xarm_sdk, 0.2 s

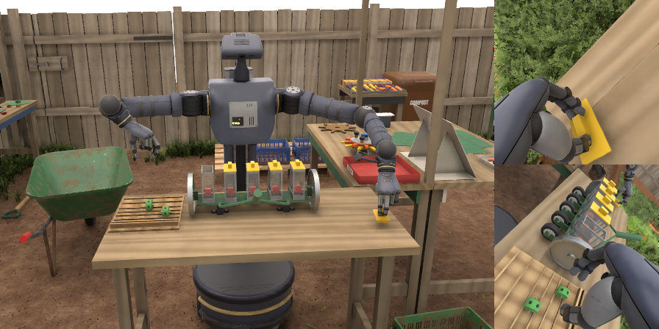R 422 -398 225, 0 0 -100, 3 100 0, 42, tips 15 18 124, 24 75 125, 6 75 125, -10 40 66, -21 39 60. L 641 443 48, 0 0 -100, -97 24 0, 27, tips 15 -25 124, 23 -67 125, 7 -67 125, -10 -41 58, -21 -40 53. Base. Camera 2091 -179 750, -94 9 -33, 10 99 -1
right.set_servo_cartesian([422.0, -398.1, 225.3, -180.0, 0.1, 178.1])
right.set_gripper_position(369)
right.move_thumb(14.7, 18.3, 124.3)
right.move_index(23.7, 74.8, 125.2)
right.move_middle(6.3, 75.1, 125.2)
right.move_ring(-10.2, 40.1, 65.9)
right.move_little(-21.1, 38.9, 59.5)
left.set_servo_cartesian([640.5, 443.0, 48.2, 179.9, 0.2, -104.1])
left.set_gripper_position(243)
left.move_thumb(15.2, -24.7, 124.1)
left.move_index(23.4, -66.9, 125.4)
left.move_middle(6.6, -67.4, 125.1)
left.move_ring(-9.6, -40.5, 57.7)
left.move_little(-21.2, -39.7, 52.6)
base.move(0.0, 0.0, 0.0)

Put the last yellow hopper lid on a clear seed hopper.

right.set_servo_cartesian([421.6, -398.7, 225.3, -180.0, 0.1, 178.1])
right.set_gripper_position(367)
right.move_thumb(14.8, 17.6, 124.3)
right.move_index(23.7, 74.7, 125.1)
right.move_middle(6.3, 74.9, 125.1)
right.move_ring(-10.3, 40.0, 65.9)
right.move_little(-21.4, 39.1, 58.8)
left.set_servo_cartesian([631.4, 411.7, 83.1, 179.9, 0.2, -103.6])
left.set_gripper_position(110)
left.move_thumb(16.0, -35.7, 121.7)
left.move_index(22.7, -61.8, 124.2)
left.move_middle(6.4, -62.4, 123.6)
left.move_ring(-9.7, -40.7, 57.5)
left.move_little(-21.2, -40.5, 51.8)
